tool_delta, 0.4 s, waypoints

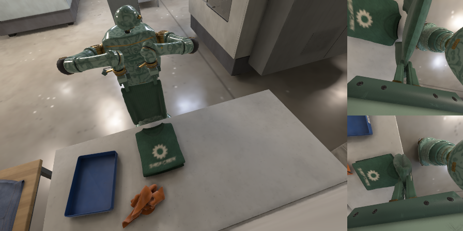R -330 665 731, 1 100 0, -30 0 95, 7. L -163 664 780, -1 100 0, -30 0 96, 8. Base. Camera 1853, -6 79 61, 100 7 0

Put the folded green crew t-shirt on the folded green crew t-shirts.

R501376543500500500499 L498376544500500500499
